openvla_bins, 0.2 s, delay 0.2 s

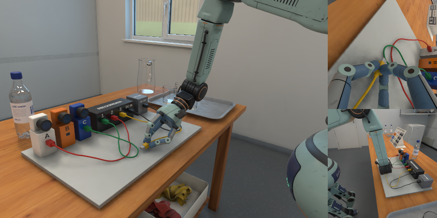R -49 106 707, -63 71 -30, -77 -57 29, 5, tips 0 -14 145, 2 2 140, -11 10 145. Base. Camera 389, 5 -94 -34

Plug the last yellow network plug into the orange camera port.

128 127 128 128 128 128 0 128 128 128 128 128 128 128 128 128 128 128 128
